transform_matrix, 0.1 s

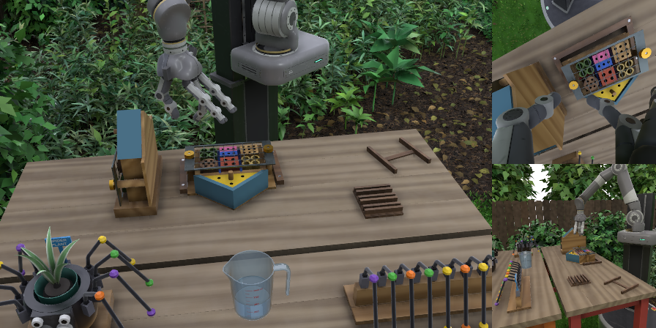R 173 -436 215, 5 2 -100, 89 45 5, 44, tips 0 -35 176, 30 125 157, 0 33 178, -30 124 157. Base. Camera 1219 -1091 863, -64 53 -56, 65 76 -4
matrix: -0.450 0.892 0.047 0.173 0.893 0.450 0.020 -0.436 -0.004 0.051 -0.999 0.215; gripper: 0.044; thumb: 0.000 -0.035 0.176; index: 0.030 0.125 0.157; middle: 0.000 0.033 0.178; ring: -0.030 0.124 0.157
base: 0.000 0.000 0.000

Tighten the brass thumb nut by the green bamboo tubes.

done
